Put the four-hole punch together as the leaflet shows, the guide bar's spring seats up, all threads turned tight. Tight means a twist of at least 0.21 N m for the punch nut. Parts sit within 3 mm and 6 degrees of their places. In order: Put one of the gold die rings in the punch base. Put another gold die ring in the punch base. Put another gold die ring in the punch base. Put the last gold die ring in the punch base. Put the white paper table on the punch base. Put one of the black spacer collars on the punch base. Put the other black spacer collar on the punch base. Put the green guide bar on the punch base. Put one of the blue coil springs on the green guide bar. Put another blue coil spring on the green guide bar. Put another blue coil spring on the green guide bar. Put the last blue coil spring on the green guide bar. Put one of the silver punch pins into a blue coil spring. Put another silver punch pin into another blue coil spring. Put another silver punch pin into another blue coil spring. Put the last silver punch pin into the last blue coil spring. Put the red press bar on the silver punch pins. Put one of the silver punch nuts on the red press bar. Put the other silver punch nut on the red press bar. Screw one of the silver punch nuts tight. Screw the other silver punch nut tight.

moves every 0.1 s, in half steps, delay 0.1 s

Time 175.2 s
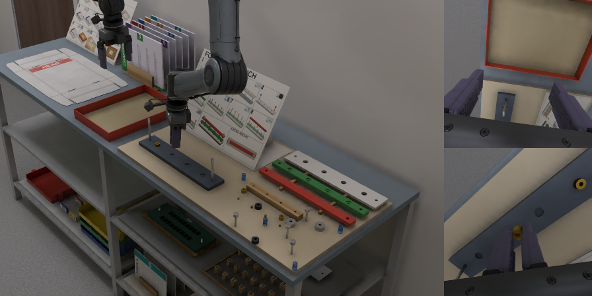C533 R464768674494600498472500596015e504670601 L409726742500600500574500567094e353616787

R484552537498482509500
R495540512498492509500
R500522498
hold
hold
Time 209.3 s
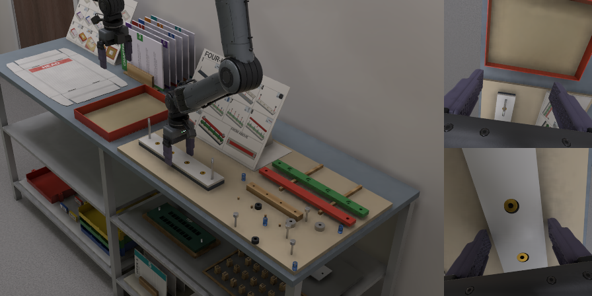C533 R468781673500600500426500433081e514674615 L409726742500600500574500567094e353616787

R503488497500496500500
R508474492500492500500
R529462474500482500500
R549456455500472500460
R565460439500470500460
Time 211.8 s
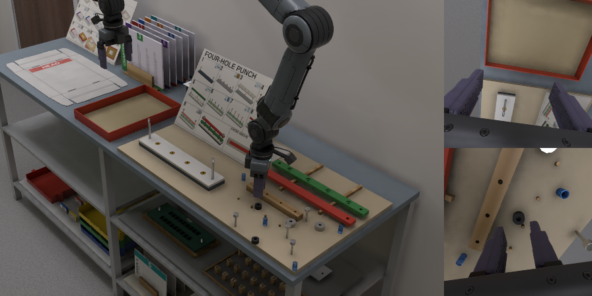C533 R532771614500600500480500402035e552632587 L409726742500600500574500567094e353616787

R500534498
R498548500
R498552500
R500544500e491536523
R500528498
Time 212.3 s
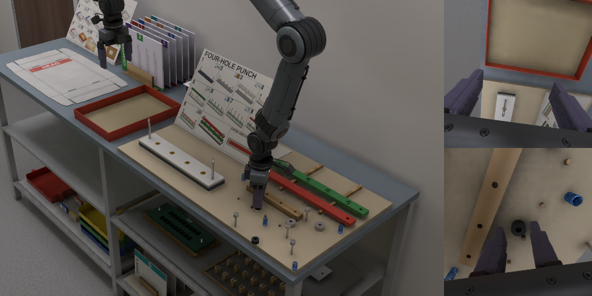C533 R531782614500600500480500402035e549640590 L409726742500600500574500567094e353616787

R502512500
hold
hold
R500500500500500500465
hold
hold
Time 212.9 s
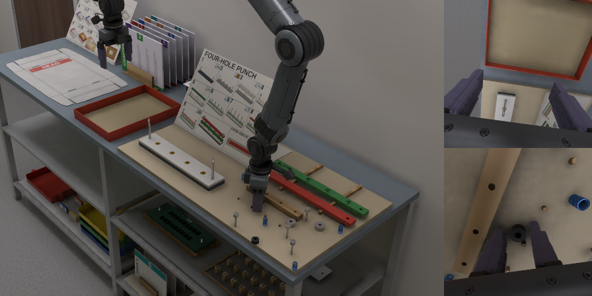C533 R532785614500600500480500402035e548643592 L409726742500600500574500567094e353616787

hold
hold
hold
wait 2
R498484500500502500500
R497466503500506500500
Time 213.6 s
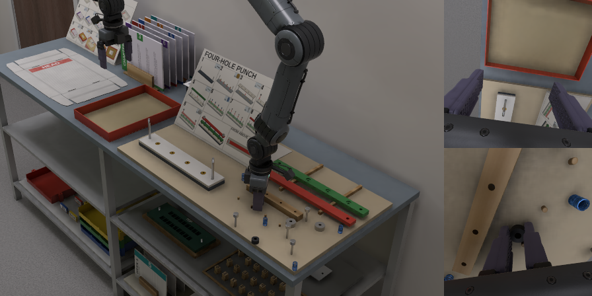C533 R532784614500600500480500402020e548643592 L409726742500600500574500567094e353616787

R488444511500518500500
R476430527500530500500
R462432538500534500500
R452440547500536500500
R445448553500536500500
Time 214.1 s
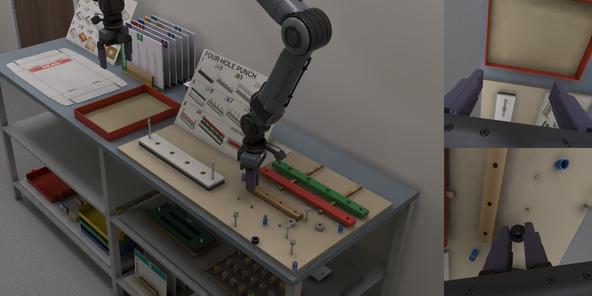C533 R525768621500600500458500409020e551634587 L409726742500600500574500567094e353616787

R442454557500536500500
R439460562500536500500
R437464563500536500500
R436468565500536500500
R433472564500536500500
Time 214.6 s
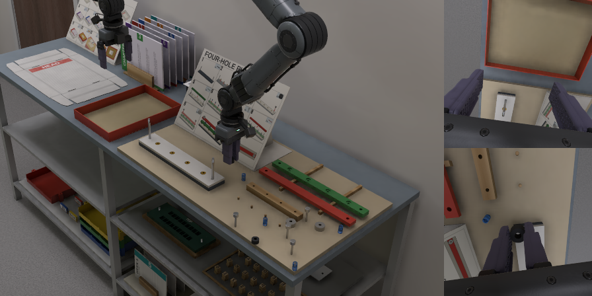C533 R509756637500600500430500429020e549636587 L409726742500600500574500567094e353616787

R432474566500536500500e476548518
R432476566500536500500
R434478567500536500500
R432480566500536500500
R430482568500536500500
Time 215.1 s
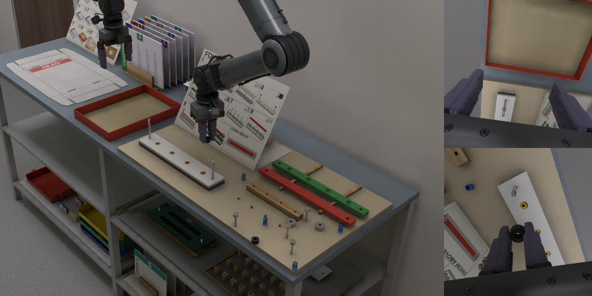C533 R490749655500600500409500458020e540650592 L409726742500600500574500567094e353616787

R430486568500534500500
R432488568502534500500
R434490567502534500500
R431492570500524500500
R425494572500514502500
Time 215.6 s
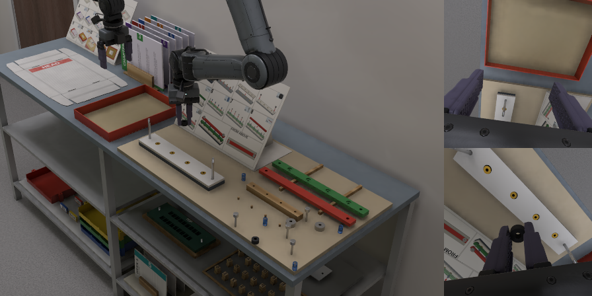C533 R471746674501600500401501489020e529666606 L409726742500600500574500567094e353616787

R423498574
R425502574500502500500
R425508574
R427514573
R433530564
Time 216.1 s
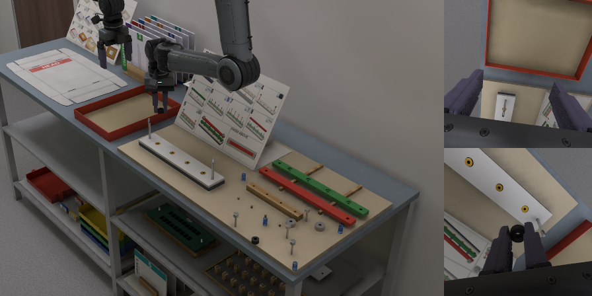C533 R450747694500600500400500493020e513678628 L409726742500600500574500567094e353616787

R445542553
R470542530
R490536511
R500522500
hold
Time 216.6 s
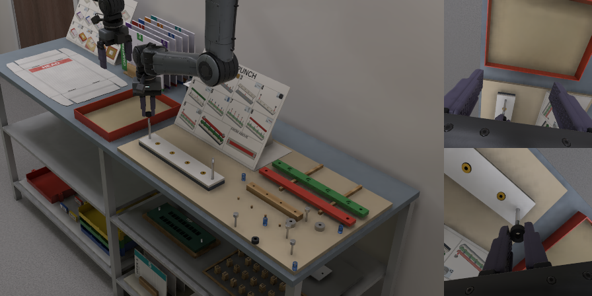C533 R440757704500600500400500493020e499680639 L409726742500600500574500567094e353616787

hold
hold
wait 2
R502506500
R502512500
R501510498
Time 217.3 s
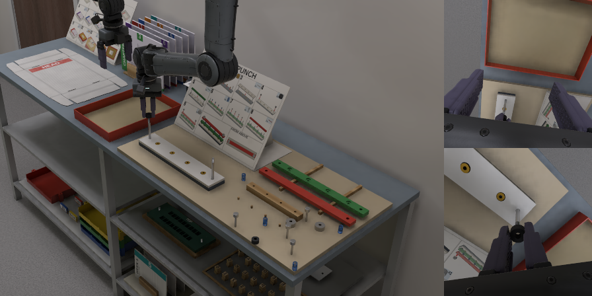C533 R441758704500600500400500493020e499680638 L409726742500600500574500567094e353616787

R500506498
R500506500
R501504504
R500502502
R500502502500500500500
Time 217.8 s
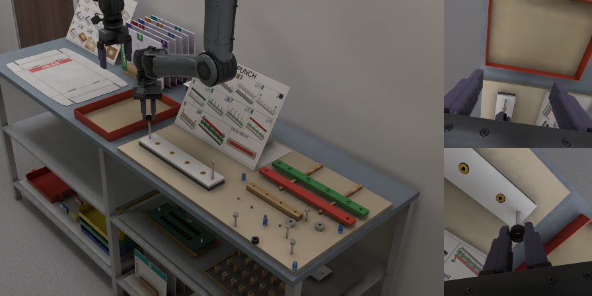C533 R441759704500600500400500493020e498680638 L409726742500600500574500567094e353616787

hold
hold
R500510502501500504500
R502518501500500508500
R502518501499500506500
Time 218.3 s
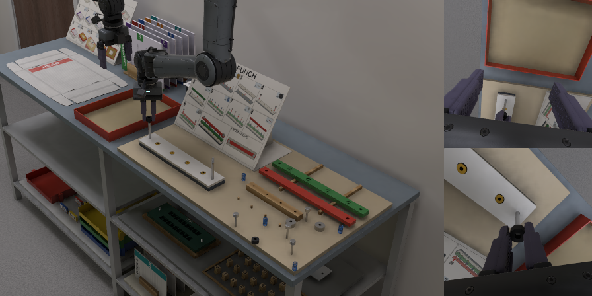C533 R441761704498600500400498493020e497680638 L409726742500600500574500567094e353616787

R502514501
R502508501
R502506501502500500500
hold
hold
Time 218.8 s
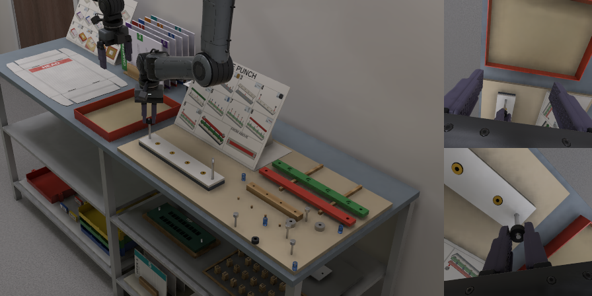C533 R441763704496600500400496493020e495680636 L409726742500600500574500567094e353616787

R502500501501500496500
R500494502500500490500
R498494500499500488500
R498498500500500490500
R498506500501500494500
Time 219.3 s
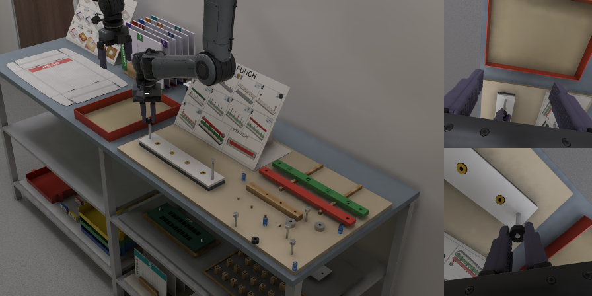C533 R441762704503600500400503493020e497680640 L409726742500600500574500567094e353616787

R498510500
hold
hold
hold
R500522502501500504500
R500546502500500508500
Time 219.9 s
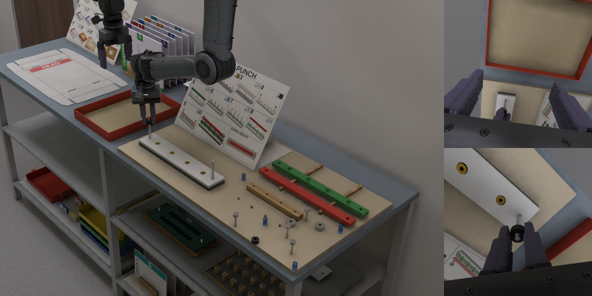C533 R440763704504600500400504493020e497680642 L409726742500600500574500567094e353616787

R500562500500500508500
R502566500
R500548500
R500522500
R500506500
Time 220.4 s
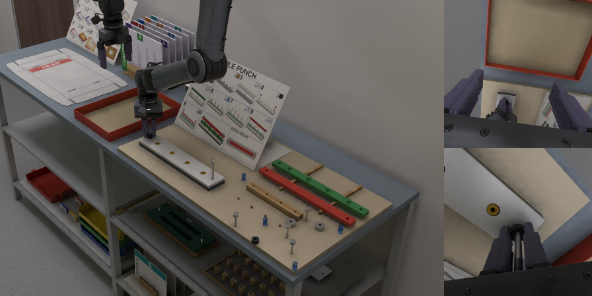C533 R441778704500600500400500493019e491680642 L409726742500600500574500567094e353616787

hold
R500500500
hold
R500500500500500500511
R500500500
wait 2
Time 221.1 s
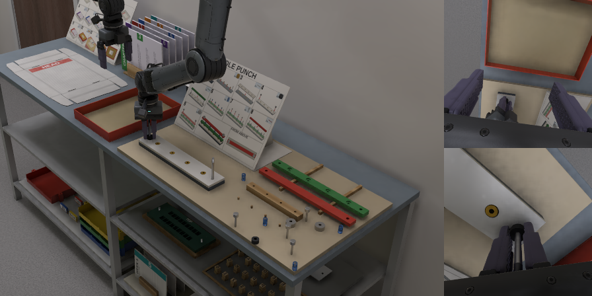C533 R441779704500600500400500493025e490680642 L409726742500600500574500567094e353616787

hold
R501490496500502500500
R503478487500506500504
R508474457500512500500
R516476428500516500500
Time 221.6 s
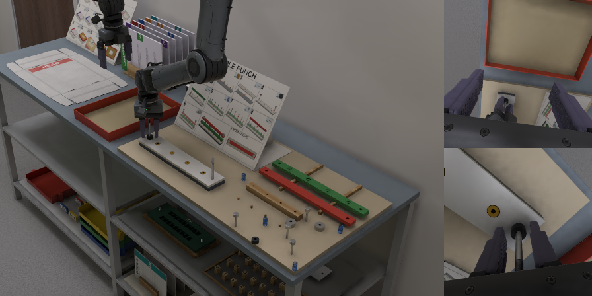C533 R441776703500600500400500495034e492680640 L409726742500600500574500567094e353616787

R521478408500518500500
R526480403500518500500
R531484400500518498500
R535486399500516498500e557480437
R538488402500516500500e557476437
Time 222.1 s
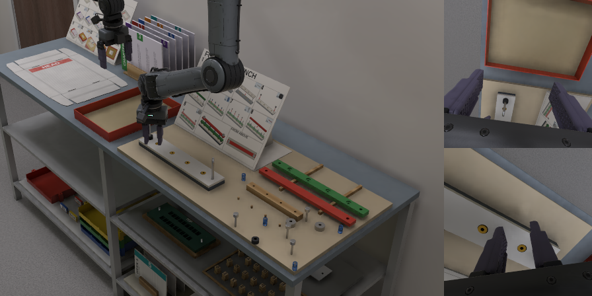C533 R447770679500600500401500512034e504678621 L409726742500600500574500567094e353616787

R541488406500516500500
R543490405500516500500
R545490407500514500500
R549492406500514500500
R550492408500514500500
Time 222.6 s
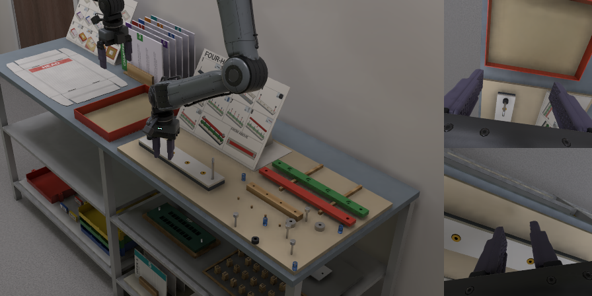C533 R459767652500600500404500526034e518668603 L409726742500600500574500567094e353616787

R554492411500516500500e543448448
R557494412500516500500e544444454
R559496414500514500500e541442457
R559494414500514500500e540440460
R564494417500514500500e539442466
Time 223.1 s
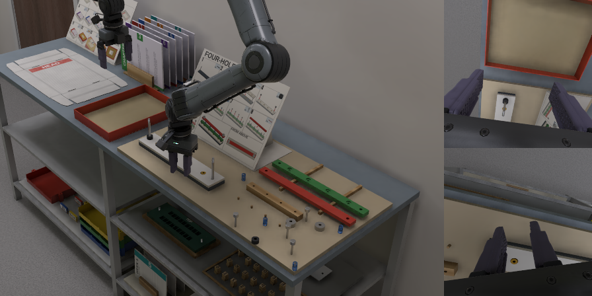C533 R474765627500600500408500540034e529653588 L409726742500600500574500567094e353616787

R567496418500514500500e537442473 L500500500
R569498419500512500500e536442477
R569498419500508500500e533446482
R572498423e532450486
R574500424e529454491
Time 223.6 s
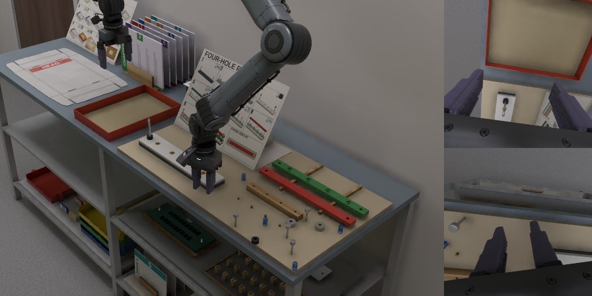C533 R492764605500600500413500550034e540637581 L409727742500600500574500567094e353616787

R575502428
R578504430
R580506433
R581510437
R577516446
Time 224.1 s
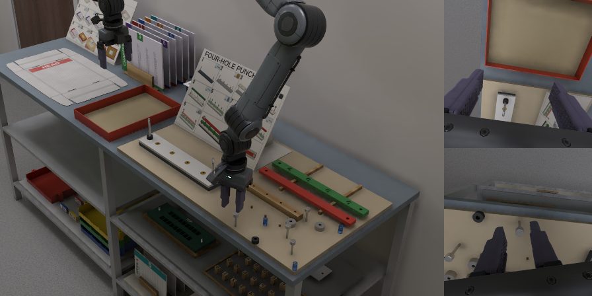C533 R513765585500600500414500550034e546626579 L409726742500600500574500567094e353616787

R568522457
R543526473
R516526490
R502518500
R500506500
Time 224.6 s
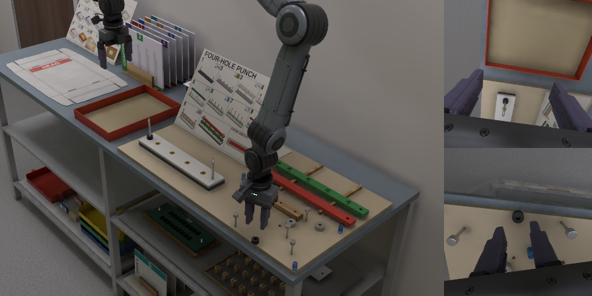C533 R528770575500600500414499550034e546627580 L409726742500600500574500567094e353616787

hold
hold
R498516499
R498532499
R496548501
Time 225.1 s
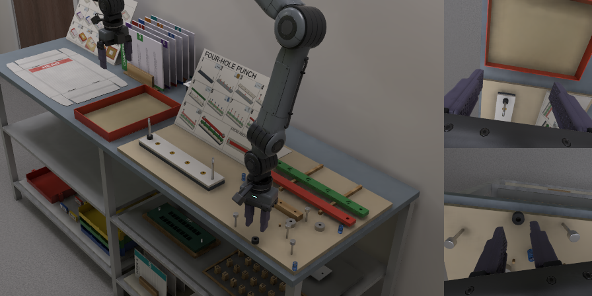C533 R528773574500600500414500550034e546629580 L409726742500600500574500567094e353616787

R500554500
R500544500
R500528502
R502512500
hold
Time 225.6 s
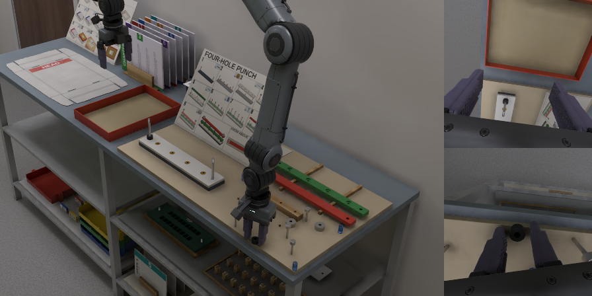C533 R527784575500600500414500550034e540640583 L409726742500600500574500567094e353616787

R500500500
R498500500500500500465
hold
R500500500
hold
